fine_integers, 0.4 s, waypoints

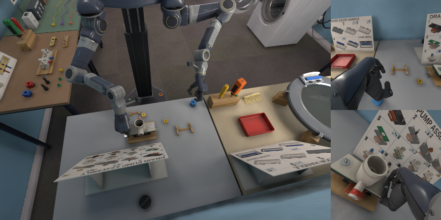R 582 -135 63, 0 0 -100, 100 -1 0, 8, tips 17 30 107, 18 62 108, 6 44 65, -10 42 58, -22 41 53. L 487 256 152, 20 -47 -86, -93 -37 -1, 16, tips 17 -26 107, 17 -69 108, 6 -44 74, -10 -40 66, -22 -39 59. Base. Camera 939 -21 863, -49 13 -86, 21 98 3
58184,-13545,6340,22294,22122,19,781,1744,3034,10684,1824,6184,10797,616,4446,6484,-982,4217,5756,-2176,4148,5256,48691,25554,15176,22998,-15556,6409,1552,1691,-2576,10668,1696,-6879,10804,601,-4377,7383,-958,-4012,6572,-2153,-3872,5936,0,0,0

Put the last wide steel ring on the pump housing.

58191,-13541,6332,22301,22118,0,1575,1744,2570,10786,1727,6830,10795,616,4383,7113,-982,4218,6057,-2176,3998,5556,48707,25557,15174,23001,-15563,6411,1560,1687,-2570,10668,1682,-6868,10796,600,-4389,7370,-963,-4017,6536,-2134,-3868,5931,9,-4,0
